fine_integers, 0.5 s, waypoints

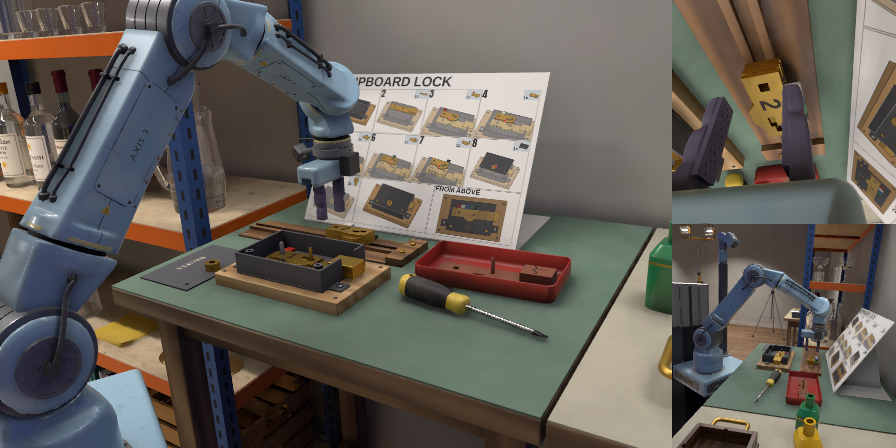R 556 244 64, 0 0 -100, 88 47 0, 39. Base. Camera 124 -684 375, 40 86 -32, 90 -44 -7
55551,24410,6429,16071,26933,-37,3943,0,0,0

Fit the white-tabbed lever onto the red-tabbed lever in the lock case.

55478,24302,4241,15954,27004,-40,3943,2,-2,-3
